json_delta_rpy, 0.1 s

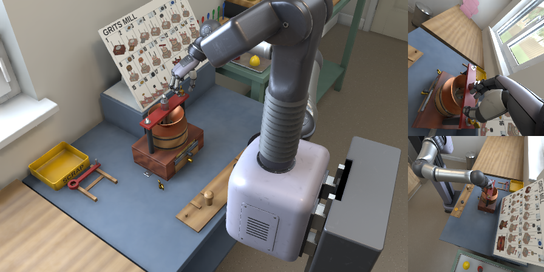R 451 -391 1019, 1 0 -100, 62 79 1, 26, tips 13 20 104, 20 59 105, 5 59 105, -8 34 55. Base. Camera -55 506 1795, 32 -65 -69, -90 -44 -1

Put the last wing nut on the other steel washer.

{"arm": {"position": {"x": -8.1, "y": 19.1, "z": -12.7}, "rotation": {"roll": -0.2, "pitch": -0.1, "yaw": 0.2}}}
